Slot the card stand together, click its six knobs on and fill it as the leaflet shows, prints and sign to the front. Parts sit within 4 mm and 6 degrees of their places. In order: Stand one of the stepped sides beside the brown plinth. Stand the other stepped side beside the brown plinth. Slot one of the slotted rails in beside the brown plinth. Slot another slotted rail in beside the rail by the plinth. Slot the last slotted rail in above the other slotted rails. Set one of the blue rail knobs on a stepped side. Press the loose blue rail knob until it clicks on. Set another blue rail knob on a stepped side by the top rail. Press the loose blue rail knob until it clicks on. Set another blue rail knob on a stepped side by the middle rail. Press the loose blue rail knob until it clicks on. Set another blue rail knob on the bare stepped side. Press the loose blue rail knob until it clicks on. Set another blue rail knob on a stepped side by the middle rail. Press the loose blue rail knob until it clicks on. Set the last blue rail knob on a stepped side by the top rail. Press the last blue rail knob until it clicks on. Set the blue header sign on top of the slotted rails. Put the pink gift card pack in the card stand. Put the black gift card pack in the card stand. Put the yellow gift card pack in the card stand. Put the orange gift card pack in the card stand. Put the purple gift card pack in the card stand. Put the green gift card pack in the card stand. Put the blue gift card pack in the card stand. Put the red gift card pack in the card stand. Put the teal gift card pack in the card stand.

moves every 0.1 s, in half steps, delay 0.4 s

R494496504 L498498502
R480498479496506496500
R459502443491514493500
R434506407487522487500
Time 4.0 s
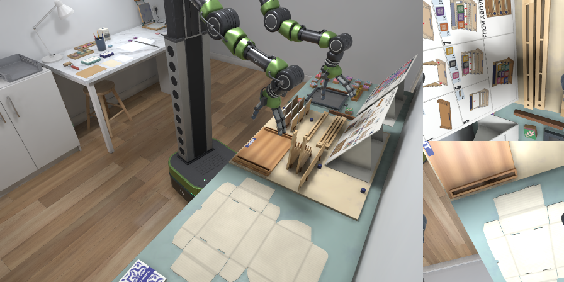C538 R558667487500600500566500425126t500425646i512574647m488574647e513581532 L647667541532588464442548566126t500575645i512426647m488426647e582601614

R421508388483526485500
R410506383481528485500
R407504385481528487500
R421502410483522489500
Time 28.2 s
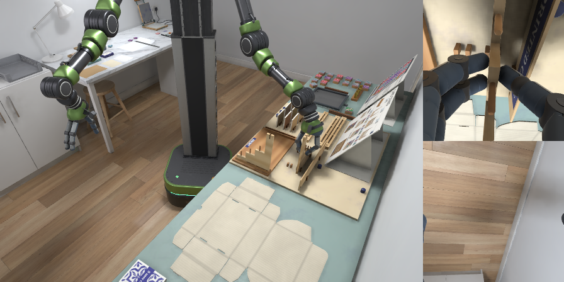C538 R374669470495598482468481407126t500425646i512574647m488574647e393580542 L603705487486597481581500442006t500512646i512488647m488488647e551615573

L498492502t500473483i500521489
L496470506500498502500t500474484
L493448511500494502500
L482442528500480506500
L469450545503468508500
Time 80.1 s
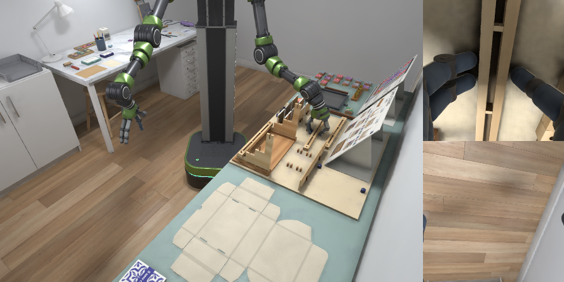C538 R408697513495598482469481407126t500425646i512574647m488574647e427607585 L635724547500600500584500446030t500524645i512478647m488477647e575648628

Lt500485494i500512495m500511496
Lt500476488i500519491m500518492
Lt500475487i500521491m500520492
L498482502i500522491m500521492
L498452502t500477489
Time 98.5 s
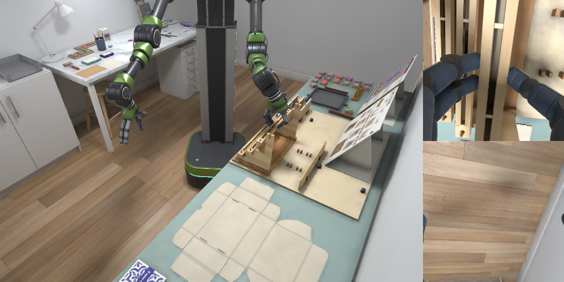C538 R408697513495598482469481407126t500425646i512574647m488574647e427608586 L572686512506598517582505443020t500519644i512482646m488482646e557636599

L502498502
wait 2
L504506504502500500500
L504512504
L504516504
L502514502
L500510502
L500508502
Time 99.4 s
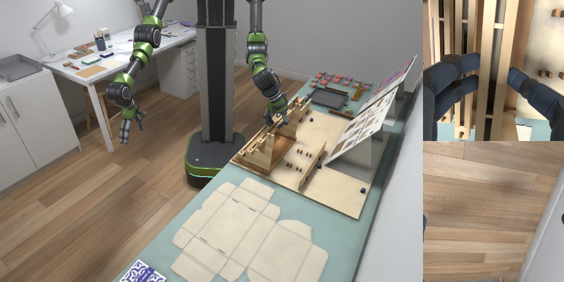C538 R408697513495598482469481407126t500425646i512574647m488574647e427608586 L573687512506598517582505443020t500519644i512482646m488482646e557636599

L500506502
L500506502
Lt500480492i500523490m500518493
hold
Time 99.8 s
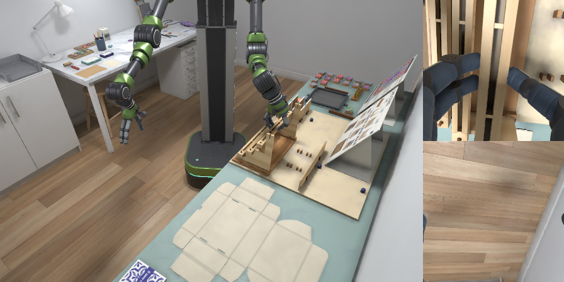C538 R408697513495598482469481407126t500425646i512574647m488574647e427608586 L573689512506598518582505443020t500519644i512482646m488482646e557636599

hold
hold
L500508504
L500520504
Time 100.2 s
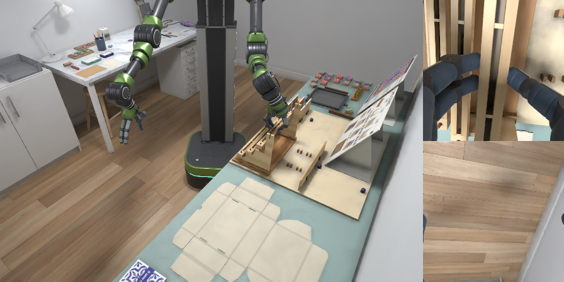C538 R408697513495598482469481407126t500425646i512574647m488574647e427608586 L573691512506598518582505443020t500519644i512482646m488482646e557636599

L500528504
L500528502
L500520502
L500514502
hold
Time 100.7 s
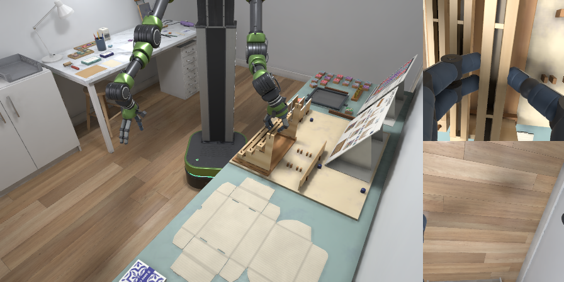C538 R408697513495598482469481407126t500425646i512574647m488574647e427608586 L573692512506598518582505443020t500519644i512482646m488482646e557636599

hold
hold
Lt500484494i500517493m500513495
Lt500495498i500506498m500505498
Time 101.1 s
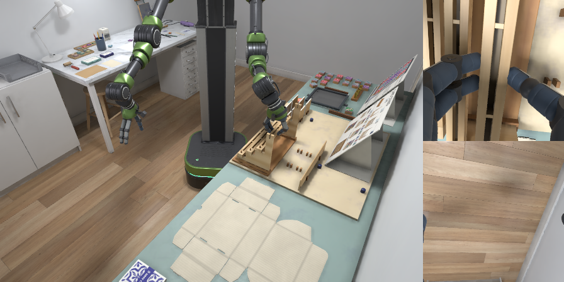C538 R408697513495598482469481407126t500425646i512574647m488574647e427608586 L573696512506598518582505443020t500519644i512482646m488482646e557636599

Lt500501500i500499500m500499500
Lt500502500i500498500m500498500
Lt500503500i500497500m500497500
Lt500504500i500496500m500496500
Lt500506501i500493500m500494501
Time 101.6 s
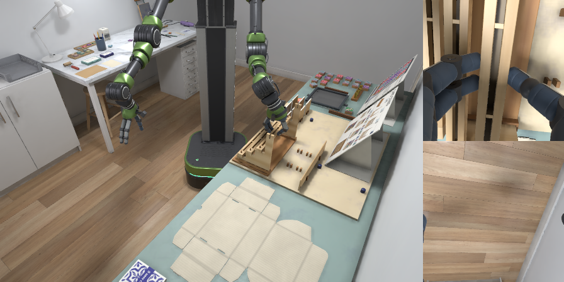C538 R408697513495598482469481407126t500425646i512574647m488574647e427608585 L573696512506598518582505443021t500520644i512482646m488482646e557636599

hold
hold
Lm500498500
L502494504
